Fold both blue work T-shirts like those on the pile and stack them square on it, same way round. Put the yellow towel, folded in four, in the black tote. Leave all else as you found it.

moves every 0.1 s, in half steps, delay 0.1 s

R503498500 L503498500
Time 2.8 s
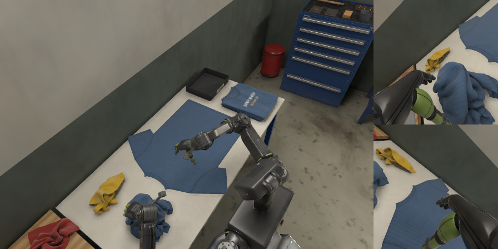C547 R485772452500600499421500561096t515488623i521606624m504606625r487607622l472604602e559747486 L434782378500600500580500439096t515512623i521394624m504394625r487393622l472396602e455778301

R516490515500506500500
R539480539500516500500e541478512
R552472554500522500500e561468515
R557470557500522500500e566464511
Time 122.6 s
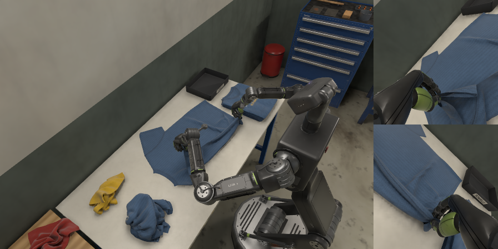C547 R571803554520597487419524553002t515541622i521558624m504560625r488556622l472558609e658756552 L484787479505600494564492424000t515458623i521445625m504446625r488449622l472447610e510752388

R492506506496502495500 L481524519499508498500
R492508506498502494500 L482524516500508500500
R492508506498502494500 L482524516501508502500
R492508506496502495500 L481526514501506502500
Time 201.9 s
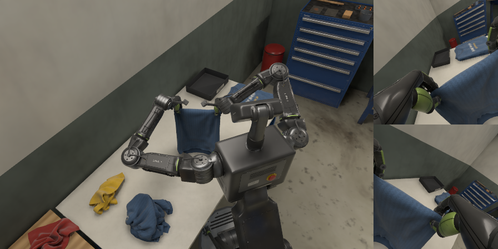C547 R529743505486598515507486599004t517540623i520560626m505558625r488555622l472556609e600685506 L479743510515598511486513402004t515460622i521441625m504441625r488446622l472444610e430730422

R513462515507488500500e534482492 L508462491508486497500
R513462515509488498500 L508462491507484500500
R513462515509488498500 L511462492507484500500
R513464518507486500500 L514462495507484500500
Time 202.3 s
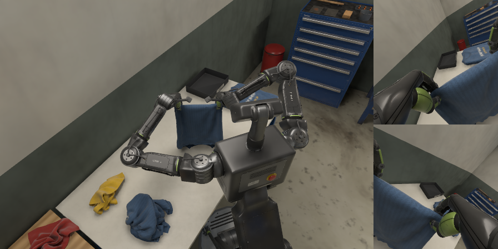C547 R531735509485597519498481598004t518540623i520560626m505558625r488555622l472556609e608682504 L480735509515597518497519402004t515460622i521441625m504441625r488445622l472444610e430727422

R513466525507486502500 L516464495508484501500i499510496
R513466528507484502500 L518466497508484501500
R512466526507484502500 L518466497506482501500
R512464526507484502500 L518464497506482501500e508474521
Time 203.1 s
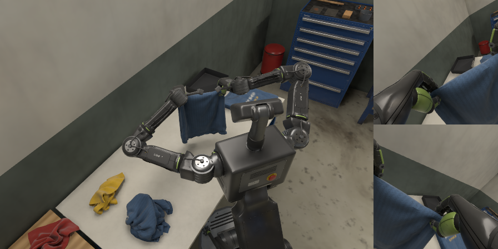C547 R535721520478594525476470592003t518540623i520560626m505558625r488555622l472556609e625685504 L486721509507594532522530407004t515460622i520441625m504441625r488445622l472444610e432719429

R511468524507486502500 L518468497507484500500
R508480514 L512478496504490499500
hold
R500498497501500502500
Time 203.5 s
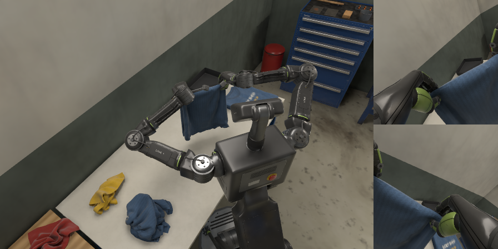C547 R537716525475593526469467589003t518540623i520560626m505558625r488555622l472556609e632686503 L489716509504593536530533411004t515460622i520441625m504441625r488445622l472444610e435715434

L499498498
hold
hold
hold
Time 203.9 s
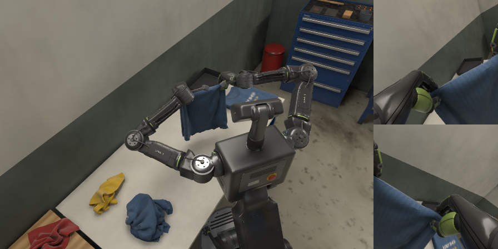C547 R536716525475593527470466589003t518540623i520560626m505558625r488555622l472556609e632687504 L488716509504593536530533411004t515460622i520441625m504441625r488445622l472444610e435715435

hold
hold
hold
hold
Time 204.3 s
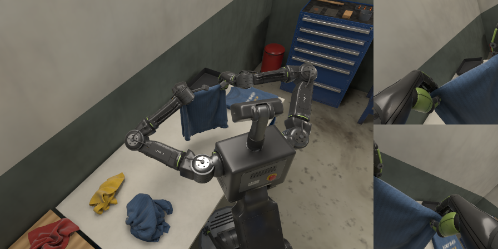C547 R536716525475593527470466589003t518540623i520560626m505558625r488555622l472556609e632687504 L488716509504593536530533411004t515460622i520441625m504441625r488445622l472444610e435715435

hold
hold
hold
hold
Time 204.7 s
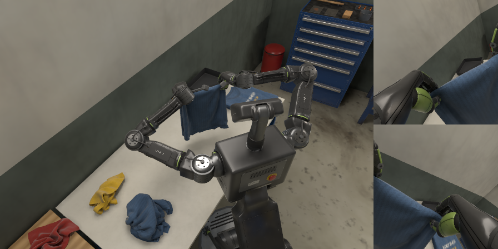C547 R536716525475593527470466589003t518540623i520560626m505558625r488555622l472556609e632687504 L488716509504593536530533411004t515460622i520441625m504441625r488445622l472444610e435715435

hold
hold
hold
hold
B500498501
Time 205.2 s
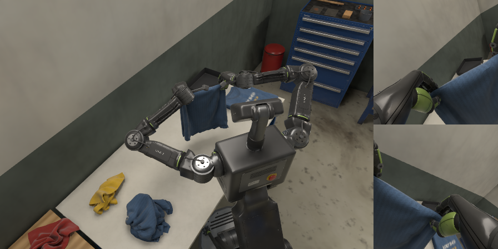C547 R536716525475593527470466589003t518540623i520560626m505558625r488555622l472556609e632687504 L488716509504593536530533411004t515460622i520441625m504441625r488445622l472444610e435715435

B500494503
B500489505
B501484507
B501478510
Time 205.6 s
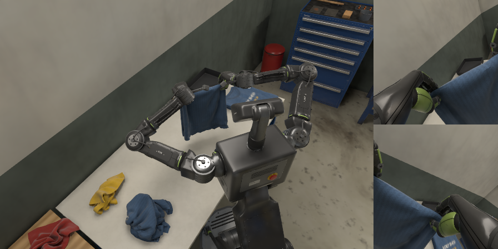C547 R537716525475593527469466589003t518540623i520560626m505558625r488555622l472556609e633687505 L489716509504593536531533411004t515460622i520441625m504441625r488445622l472444610e437715434

B501473513
B501467515
B502463517
B502459520
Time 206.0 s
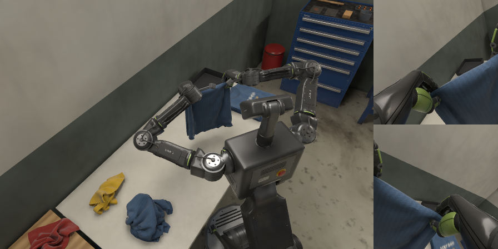C547 R544716529474593526466466588003t518540623i520560626m505558625r488555622l472556609e640687512 L497716510502593536534533412004t515460622i520441625m504441625r488445622l472444610e447715434

B502455522
B502451523
B503447525
B503444526
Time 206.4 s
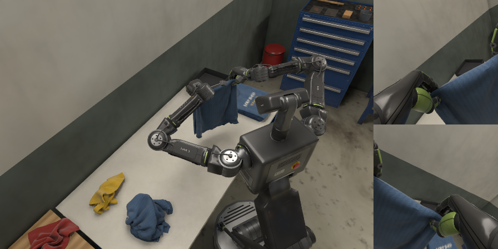C547 R554716535472593524460466585003t518540623i520560626m505558625r488555622l472556609e651687524 L508716513500593536540533415004t514460622i520441625m504441625r488445622l472444610e463715434

B503442528
B503438529
B504435531
B504433531
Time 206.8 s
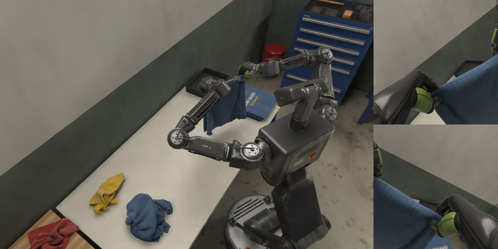C547 R567716544470593521453466582003t518540623i520560626m505558625r488555622l472556609e665687541 L523716518497593536547533418004t514460622i520441625m504441625r488445622l472444610e485715436

Li500510497 B504432532
B504431533
B504431533
Ll500501500 B504430533
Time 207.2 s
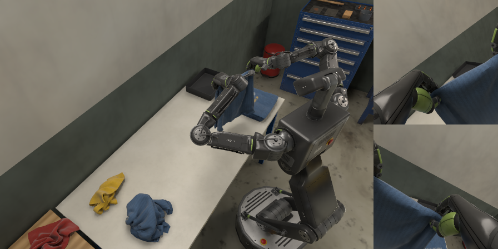C547 R581716555468593518446466577003t518540623i520560626m505558625r488555622l472556609e678687562 L539716526493593536554533423004t514460622i521441625m504441625r488445622l472444610e509715440

Lm501506498r500502499 B504430533
B504431533
B504433532
B504434531
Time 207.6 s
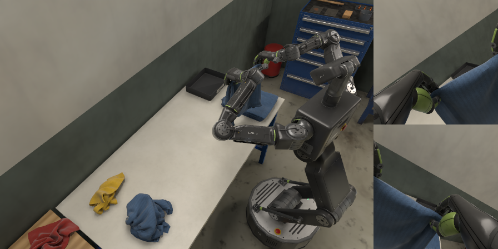C547 R594716569467593515438466571003t518540623i520560626m505558625r488555622l472556609e690687585 L556716535490593535562533429004t514460622i521442625m504441625r488446622l472445610e534715447

Lt503487495 B503435531
B503438529
B503440528
B503443527
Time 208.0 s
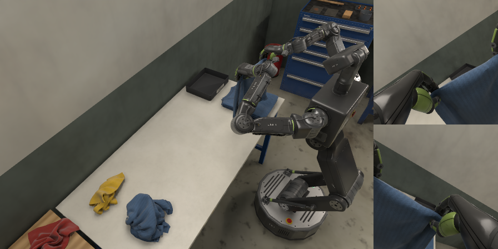C547 R605716582465593512432466565003t518540623i520560625m505558625r488555622l472556609e699687607 L570716545486593534568533435004t514460622i521442625m504441625r488446622l472445610e557715455

B503446526
B503450524
B502454522
B502458520
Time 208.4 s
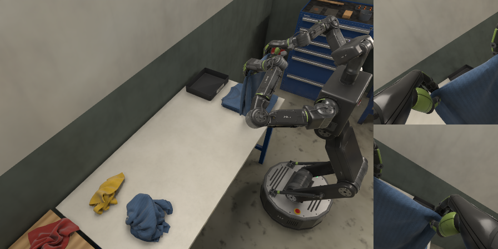C547 R613716595464593509427466559003t518540623i520560625m505558625r488555622l472556609e705687626 L581716555484593532573533440004t514460622i521442625m504441625r488446622l472445610e575715464

B502462518
B501468515
B501472513
B501477511
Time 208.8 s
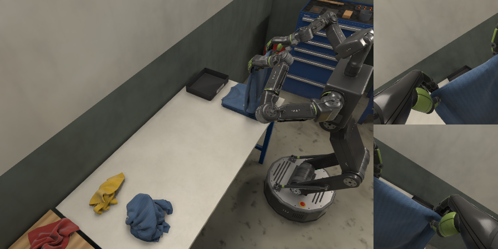C547 R618716603464593507424466555003t518540623i520560625m505558625r488555622l472556609e708687640 L588716562482593531576533444004t514460622i521442625m504441625r488446622l472445610e587715471

B501482508
B500488506
B500493503
hold
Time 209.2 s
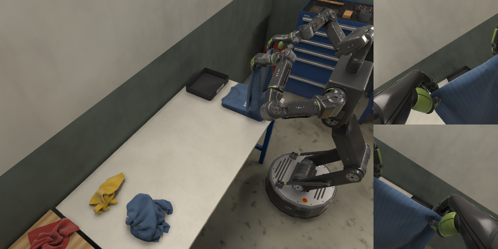C547 R620716608464593506423466553003t518540623i520560625m505558625r488555622l472556609e709687647 L592716566481593531578533446004t514460622i521442625m504441625r488446622l472445610e593715474

R501496494
hold
hold
hold
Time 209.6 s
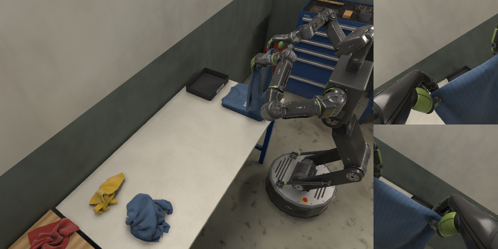C547 R620716608464593506422466553003t518540623i520560625m505558625r488555622l472556609e710687648 L592716566481593531578533447004t514460622i521442625m504441625r488446622l472445610e593715475

hold
hold
hold
hold
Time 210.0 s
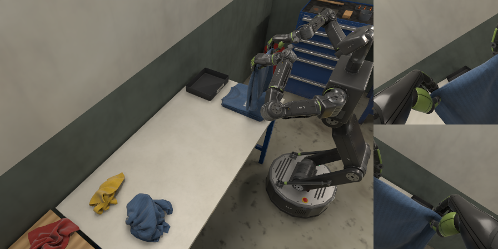C547 R620716608464593506422466553003t518540623i520560625m505558625r488555622l472556609e710687647 L592716566481593531578533447004t514460622i521442625m504441625r488446622l472445610e593715475

hold
hold
hold
hold
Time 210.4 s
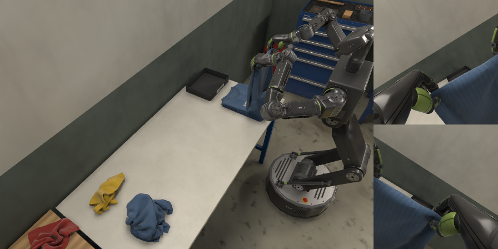C547 R620716608464593506422466553003t518540623i520560625m505558625r488555622l472556609e710687647 L592716566481593531578533447004t514460622i521442625m504441625r488446622l472445610e593715475

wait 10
R492498513 L492498513
R481496529 L483496527
R477496537501500502500 L478496534501498502500
R477496537 L476496535
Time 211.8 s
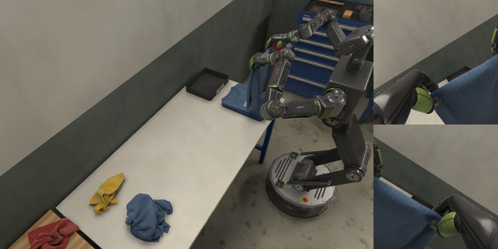C547 R618716610464593506422466553003t518540623i520560625m505558625r488555622l472556609e710688648 L590716568481593531578533447004t514460622i521442625m504441625r488446622l472445610e593715477

R478496534 L478496534
R478496531 L479496533501500502500
R478496531501500502500 L480496530
R479496533 L478496531501498502500
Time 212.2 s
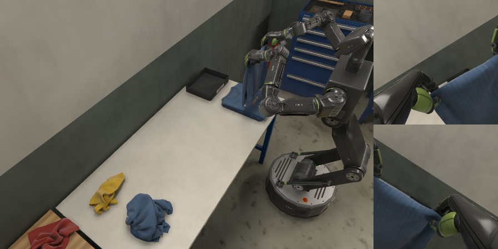C547 R612716618464593507422466553003t518540623i520560625m505558625r488555622l472556609e709690649 L584716576480593531578534447004t514460622i521442625m504441625r488446622l472445610e592715483

R478496534501498502500e500506503 L479496533502498503500
R478496534e498504501 L478496534
R477494532e496506501 L478496531
R478496531500500503500 L478496531
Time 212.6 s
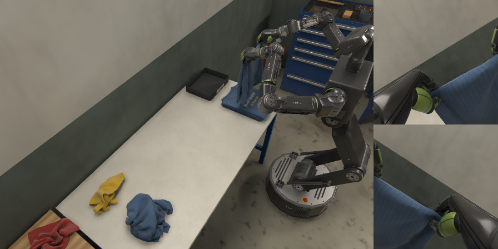C547 R607715626463593507422465552003t518540623i520560625m505558625r488555622l472556609e709692650 L579715584479592532578536448004t514460622i521442625m504441625r488446622l472445610e592715489

R478496531 L478496531501498502500
R477494532502500503500 L478494531502498503500i499510496
R477496532 L478494531
R477496532 L478496531e503490525
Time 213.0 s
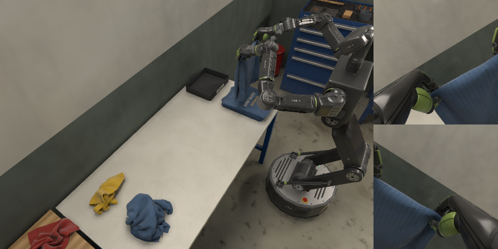C547 R601715633462592507423464552003t518540623i520560625m505558625r488555622l472556609e707694650 L573715591478592532578536449004t514460622i521442625m504441625r488446622l472445610e592715495

R475496526 L475498526e503496520
R471498521501500502500 L471498521502500503500e502500523
R470500520502500503500 L470500520e502504516
R470500520 L470500520502498503500
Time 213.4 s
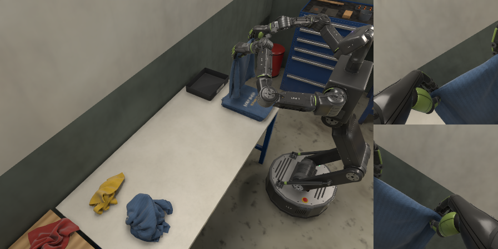C547 R595715639461592508423463552003t518540623i520560625m505558625r488555622l472556609e704695649 L567715597477592533578537449004t514460622i520442625m504441625r488446622l472445610e593714499

R470498520 L470498520
R470498520502500503500 L470498520
R471498519 L470500520501500502500
R470498520e473502487 L470500520502500503500
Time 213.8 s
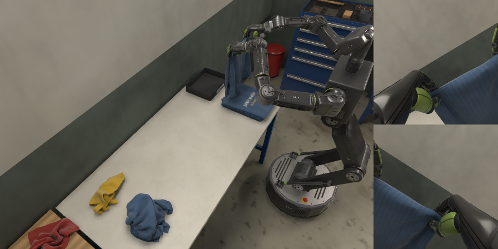C547 R588715644460591509423462551003t518540623i520560625m505558625r488555622l472556609e699696648 L560715602476591533577538450004t514460622i520442625m504441625r488446622l472445610e593714503

R470498520500502503500e472500486 L471498519
R470498520501502504500 L470498517
R470500520502500503500 L470498520502500503500
R473498520 L470498520
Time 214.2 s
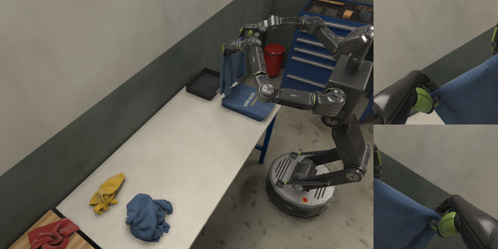C547 R581716649459591509424460552003t518540623i520560625m505558625r488555622l472556609e694697645 L553716606475591534577540450004t514460622i520442625m504441625r488446622l472445610e594714508

R471498519502500503500 L471500521502498503500
R471502519 L473502517
R483516510 L484516509
R497530502 L495530504
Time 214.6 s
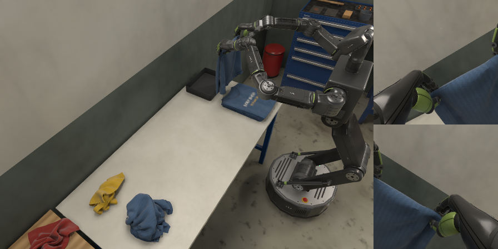C547 R574716653458590510425459551003t518540623i520560625m505558625r488555622l472556609e688699642 L546716611474590535577541451004t514460622i520442625m504441625r488446622l472445610e596714513

R502540499 L502540499
R502540499 L502542499
R502540499e498516504 L502540499
R502540499e500514503 L500540497
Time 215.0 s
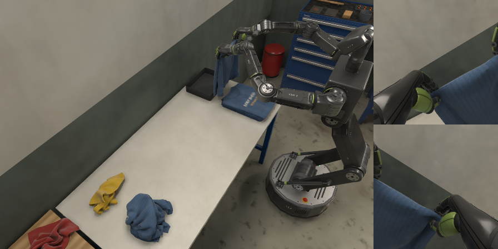C547 R573724654457590510425458551003t518540623i520560625m505558625r488555622l472556609e688703643 L545724612473590535576542451004t514460622i520442625m504441625r488446622l472445610e595719513

R502540499 L500540497e496520495
R502540499 L502538499e501516494
R502522499 L502522499
hold
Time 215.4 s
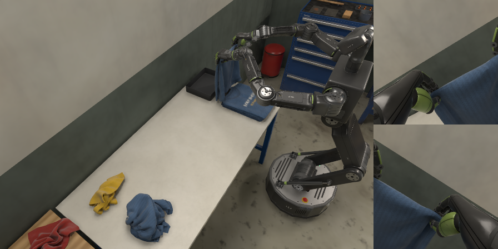C547 R572734654457590510425458551003t518540623i520560626m505558625r488555622l472556609e688706644 L544733612473590535576542451004t514460622i520442625m504441625r488446622l472445610e594723511

hold
hold
hold
hold
